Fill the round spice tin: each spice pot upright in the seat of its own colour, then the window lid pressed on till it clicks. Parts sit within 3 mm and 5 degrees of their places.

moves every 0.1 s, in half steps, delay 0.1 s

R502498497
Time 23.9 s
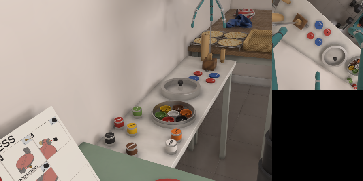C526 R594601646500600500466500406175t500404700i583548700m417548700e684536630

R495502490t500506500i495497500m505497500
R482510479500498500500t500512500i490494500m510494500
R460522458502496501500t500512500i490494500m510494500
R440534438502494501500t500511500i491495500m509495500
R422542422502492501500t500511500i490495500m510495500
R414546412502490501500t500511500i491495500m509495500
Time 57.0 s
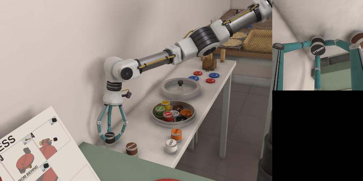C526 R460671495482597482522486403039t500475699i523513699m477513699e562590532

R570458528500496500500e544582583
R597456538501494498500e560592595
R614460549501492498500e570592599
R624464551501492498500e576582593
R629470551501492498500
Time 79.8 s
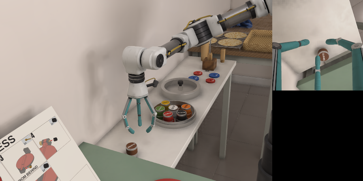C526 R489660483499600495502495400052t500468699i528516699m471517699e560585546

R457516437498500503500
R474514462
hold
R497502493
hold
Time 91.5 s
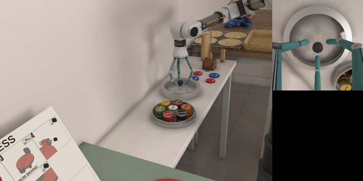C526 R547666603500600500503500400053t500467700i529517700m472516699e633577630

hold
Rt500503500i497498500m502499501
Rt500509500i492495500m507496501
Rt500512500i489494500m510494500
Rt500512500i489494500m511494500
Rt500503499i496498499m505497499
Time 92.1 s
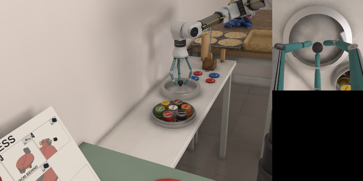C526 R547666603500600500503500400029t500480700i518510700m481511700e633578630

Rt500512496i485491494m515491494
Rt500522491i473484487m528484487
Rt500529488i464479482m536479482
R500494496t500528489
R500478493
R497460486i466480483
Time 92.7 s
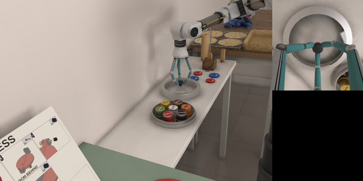C526 R547665602500600500503500400022t500483698i515509698m484509699e633577630

R490438463t500526490e483478504
R483424437e468482498
R474422407e450492492
R470430388e435506482
R468444375e421510475
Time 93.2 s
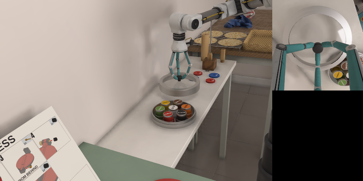C526 R543652589500600500503500400022t500483698i515509698m484509699e625575629

R466454371
R465466369
R465474366
R465484366
R465494369
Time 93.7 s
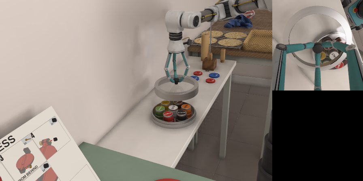C526 R536645562500600500503500400022t500483698i515509698m484509699e606579620

R467508377
R472518392
R481526422
R491530451
R496522476
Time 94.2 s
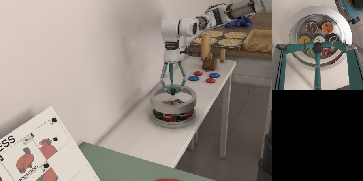C526 R530650542500600501503501400022t500483698i515509698m484509699e592585608

hold
R500500496i465481483m535478482
hold
hold
R503510499497500501500
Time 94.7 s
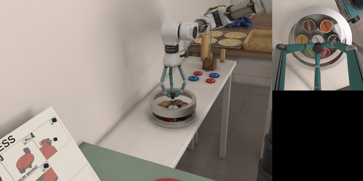C526 R530651541500600500503500400022t500483698i514509698m484509699e592586608

R503522499496500500500
R503534499
R501534498
R501528498
R501522498
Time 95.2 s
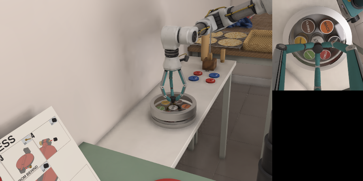C526 R530658541500600498503498400022t500483698i514509698m484509699e594589608

R501516498
R501514498
Ri466480483m536479481
hold
hold
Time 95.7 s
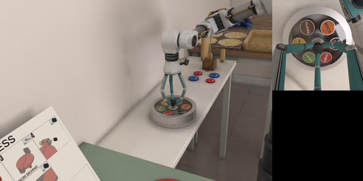C526 R530661541500600498503498400022t500483698i514509698m484509698e594590607

R501504498
R501510498
R502514497
R502520497
R501524498
R501528498
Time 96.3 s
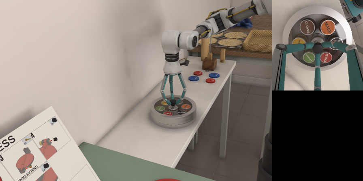C526 R530661541500600498503498400022t500483697i515509698m484509698e594591607

Rt500527490m535480483
R501526498
hold
hold
R502516497
R502506497
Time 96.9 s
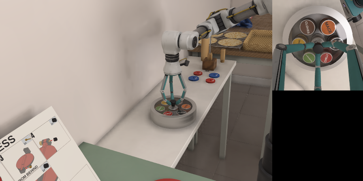C526 R530661541499600498503498400022t500484697i515509698m485510698e594591607

R502498497
R502490497
R502490497
hold
hold
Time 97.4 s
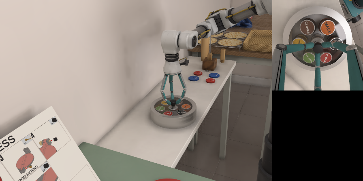C526 R530661541500600498503498400022t500484697i515509698m484509698e594591607

R502490497
R500488496
hold
R499488497
hold
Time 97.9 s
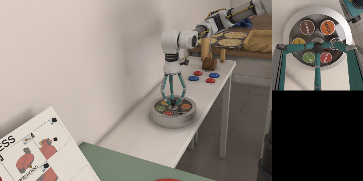C526 R530661541500600498503498400022t500484697i515509698m484509699e594591607

hold
R502496497
hold
hold
hold
R501496498
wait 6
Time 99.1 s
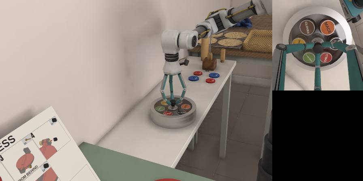C526 R530661541500600498503498400022t500483697i515509698m484510698e594591607

hold
R501498498t500521492i472483487m529483486
Rt500508497i489493496m512493496
Rt500499500i501500500m499500500
Rt500499500i501501500m499501500
Rt500499500i501501500m499501500
Rt500498500i501501500m499501500
R502498497t500495500i505502500m496502500
Rt500491501i508504500m493503500
hold
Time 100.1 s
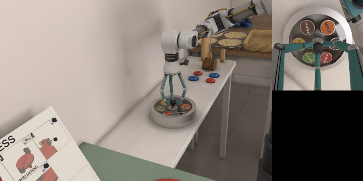C526 R530661541500600498503498400037t500476698i522513699m478513699e594591607

Rt500495501
R502496497t500498501
R502478497i500500501
R502452497
R508418495
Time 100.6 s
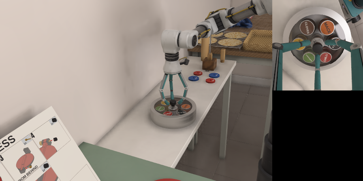C526 R530658541500600498503498400045t500471699i525515700m475514699e594590607

R514394493
R525386490
R532388487e490442520
R533412486e490434522
R529436488e494442520
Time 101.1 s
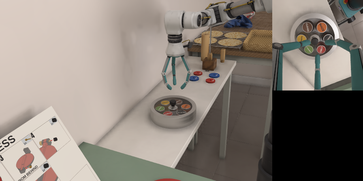C526 R535636539499600498503498400045t500471699i525515700m475514699e591579611

R520464491
hold
hold
hold
hold
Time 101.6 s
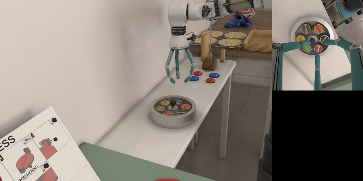C526 R537632538500600498503498400045t500471699i525515700m475514699e591575612

R502498497
hold
hold
hold
hold
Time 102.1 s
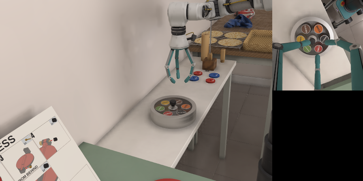C526 R537632538500600498503498400045t500471699i525515700m475514699e591575612

done
